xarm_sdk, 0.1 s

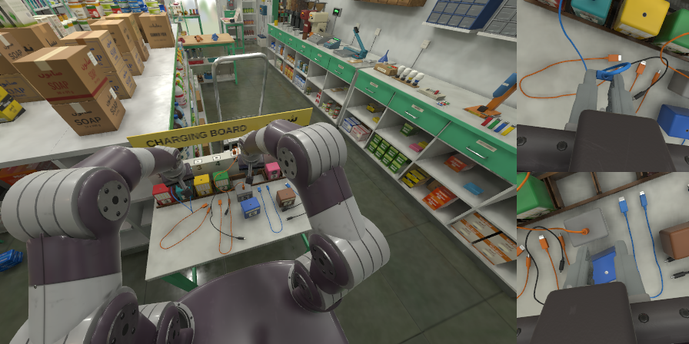R 500 -132 230, 34 -5 -94, -14 -99 0, 26. L 505 139 235, 35 6 -93, 16 -99 -1, 16. Base. Camera 18 -22 775, 64 -19 -74, -29 -96 0
right.set_servo_cartesian([500.3, -132.0, 230.0, -180.0, -20.0, -8.3])
right.set_gripper_position(239)
left.set_servo_cartesian([505.1, 138.9, 234.6, -179.6, -21.1, 8.9])
left.set_gripper_position(144)
base.move(0.0, 0.0, 0.0)

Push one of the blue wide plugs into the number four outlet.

right.set_servo_cartesian([500.9, -141.0, 230.0, -180.0, -20.0, -9.3])
left.set_servo_cartesian([505.5, 129.8, 234.6, -179.7, -21.9, 8.4])
left.set_gripper_position(0)
base.move(0.0, 0.1, 0.0)
